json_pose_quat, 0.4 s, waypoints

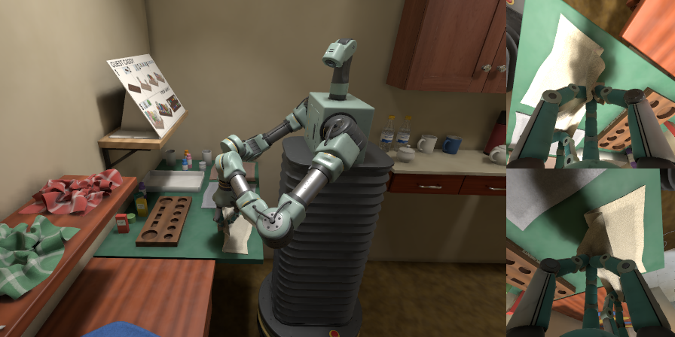R 435 79 892, 9 15 -98, -50 86 9, 0, tips 0 -11 144, 6 4 143, -5 4 142. L 433 207 890, 8 -1 -100, 50 87 3, 7, tips 0 14 144, 10 -5 143, -9 -4 142. Base. Camera 350 1054 1511, -2 -90 -43, -100 0 4
{"right": {"position": [0.435, 0.079, 0.892], "rotation": [0.062, -0.257, 0.962, 0.061], "gripper": 0.000, "thumb": [0.000, -0.011, 0.144], "index": [0.006, 0.004, 0.143], "middle": [-0.005, 0.004, 0.142]}, "left": {"position": [0.433, 0.207, 0.890], "rotation": [0.041, 0.259, 0.965, 0.006], "gripper": 0.007, "thumb": [0.000, 0.014, 0.144], "index": [0.010, -0.005, 0.143], "middle": [-0.009, -0.004, 0.142]}, "base": [0.000, 0.000, 0.000]}

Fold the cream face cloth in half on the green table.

{"right": {"position": [0.429, 0.079, 0.894], "rotation": [0.065, -0.259, 0.962, 0.059], "gripper": 0.008, "thumb": [0.000, 0.006, 0.134], "index": [-0.014, -0.008, 0.127], "middle": [0.013, -0.007, 0.127]}, "left": {"position": [0.427, 0.209, 0.892], "rotation": [0.044, 0.259, 0.965, 0.006], "gripper": 0.004, "thumb": [0.000, -0.003, 0.134], "index": [-0.011, 0.006, 0.129], "middle": [0.012, 0.007, 0.128]}}
